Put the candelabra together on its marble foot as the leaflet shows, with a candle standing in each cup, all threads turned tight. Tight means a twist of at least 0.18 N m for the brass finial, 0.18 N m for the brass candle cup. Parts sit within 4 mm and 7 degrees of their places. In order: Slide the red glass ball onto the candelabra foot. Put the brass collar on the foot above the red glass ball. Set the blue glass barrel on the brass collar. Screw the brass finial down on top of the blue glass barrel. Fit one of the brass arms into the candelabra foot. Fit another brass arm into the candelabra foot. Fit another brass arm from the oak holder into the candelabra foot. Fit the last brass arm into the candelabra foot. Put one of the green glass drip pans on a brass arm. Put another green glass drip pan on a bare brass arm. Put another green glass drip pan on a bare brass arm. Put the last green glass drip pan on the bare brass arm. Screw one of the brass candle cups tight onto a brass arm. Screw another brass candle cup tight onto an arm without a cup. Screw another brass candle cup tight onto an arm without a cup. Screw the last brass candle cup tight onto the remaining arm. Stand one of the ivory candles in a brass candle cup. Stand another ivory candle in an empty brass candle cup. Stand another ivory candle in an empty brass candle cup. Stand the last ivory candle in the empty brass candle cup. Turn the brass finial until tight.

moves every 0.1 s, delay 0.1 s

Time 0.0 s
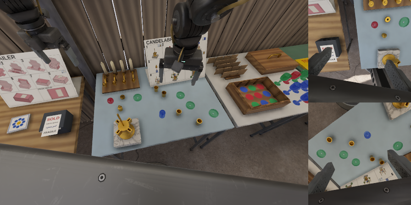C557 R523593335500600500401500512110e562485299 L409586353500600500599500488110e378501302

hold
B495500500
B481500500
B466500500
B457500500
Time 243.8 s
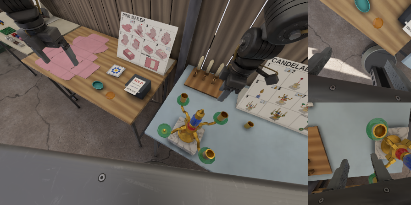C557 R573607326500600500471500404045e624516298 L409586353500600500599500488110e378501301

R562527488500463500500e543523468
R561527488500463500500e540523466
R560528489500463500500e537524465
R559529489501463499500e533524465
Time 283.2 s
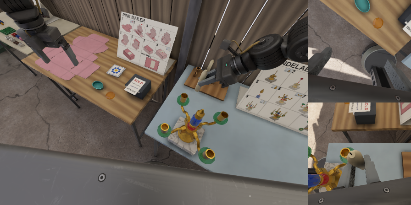C557 R546598335437577512517499598020e638528289 L409586353500600500599500488110e377501302

R489489463499479500500e499489498
R494494479499488500500
hold
R500500498500499500500
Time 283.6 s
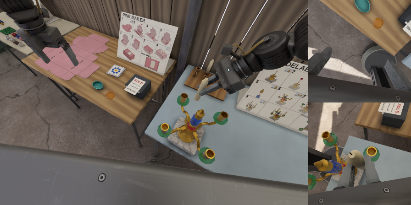C557 R543596325436577499499500600020e637526289 L409586353500600500599500488110e378501301

hold
hold
R490502508
R481504516
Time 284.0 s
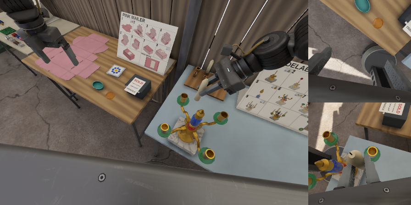C557 R542596326436577499498500600020e637526290 L409586353500600500599500488110e377501302

R475508521
R476510520
R483511514
R490510508
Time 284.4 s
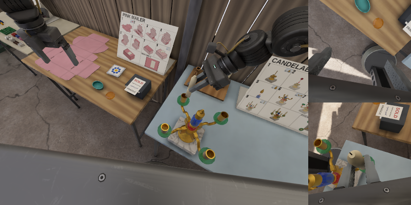C557 R534599333436577499498500600020e629527299 L409586353500600500599500488110e378501301

R497510503
R499510501
hold
hold
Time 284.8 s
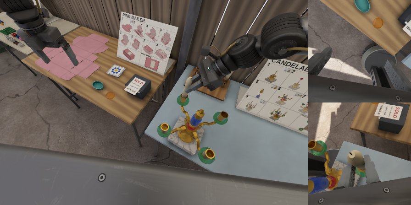C557 R532603334436577499498500600020e628530301 L409586353500600500599500488110e377501301

hold
hold
hold
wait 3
R501504500
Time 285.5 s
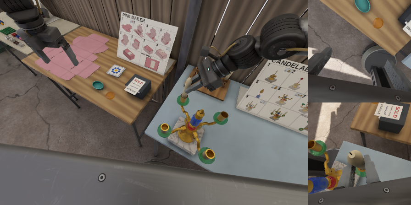C557 R532603334436577499498500600020e628530301 L409586353500600500599500488110e377501301

R501509500
R501512499e499504502
R500510499
R500506499
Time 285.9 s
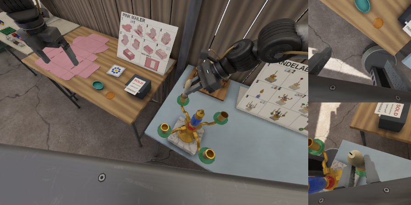C557 R533606334436577499498500600020e627531301 L409586353500600500599500488110e377501301

hold
hold
R500502499500500500513
hold
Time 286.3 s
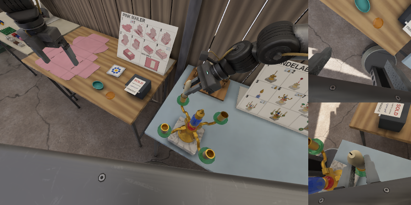C557 R533607334436577499498499600023e628531301 L409586353500600500599500488110e378501302

hold
hold
R500495500
R500489500
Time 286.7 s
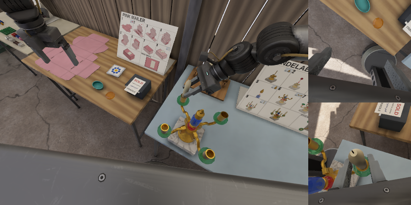C557 R533607334436577499498500600033e628531301 L409586353500600500599500488110e377501301

R500482500
R500476499
R500471500
R500468500
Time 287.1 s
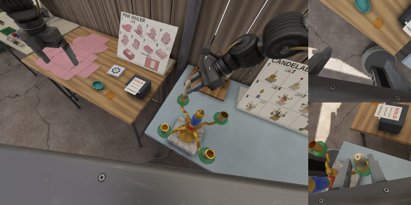C557 R533598334436577499498499600033e628527299 L409586353500600500599500488110e377501301

R501463503499506500500
R503455507500516500500e505474482
R511455519500527500506e507473479
R521463534500533500500
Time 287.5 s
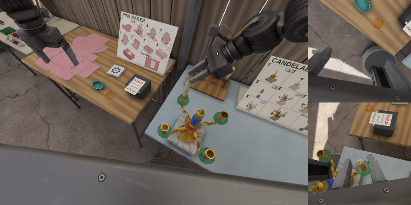C557 R534583337437577511517500599033e630518293 L409586353500600500599500488110e378501301

R531482547500535500500
R536504554500535500500
R537521555500536500500
R537530555500536500500e496512511
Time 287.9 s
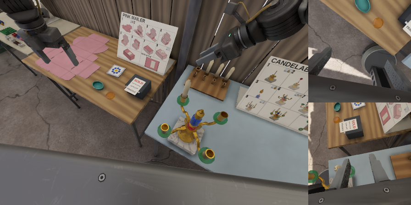C557 R547581356448577538559500581039e632518292 L409586353500600500599500488110e377501302

R537533552500536500500e491513516
R537535550501536500500e486513520
R537536549501536499500
R537536549501536499500
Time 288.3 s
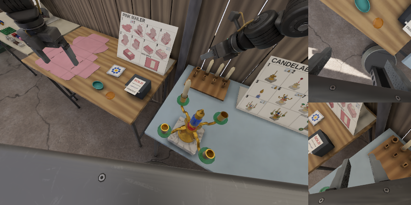C557 R560593375471576557589501545039e627522298 L409586353500600500599500488110e377501302

R538537549500537499500
R538536548500537500500
R537536546500536499500
R538536546501536499500
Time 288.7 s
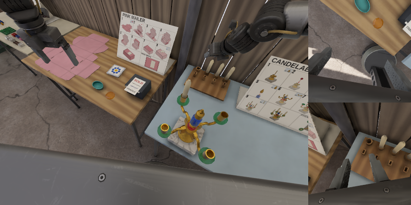C557 R575606394500577564600501499039e617530309 L409586353500600500599500488110e377501301

R537535545501535499500
R536534543500535499500
R531530536500530499500
R523524527500524499500
